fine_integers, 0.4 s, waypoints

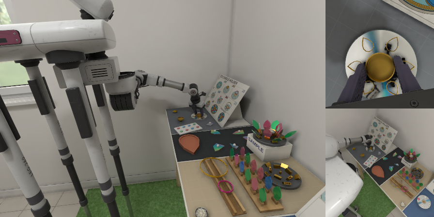R 738 344 26, 27 20 -94, 57 -82 -1, 45. Base. Camera 299 -702 546, 14 91 -38, 98 -19 -9
73781,34391,2571,-28541,-8958,-4949,4521,0,0,0

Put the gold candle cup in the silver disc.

73787,34387,2477,-28540,-8952,-4937,6021,-4,-7,0
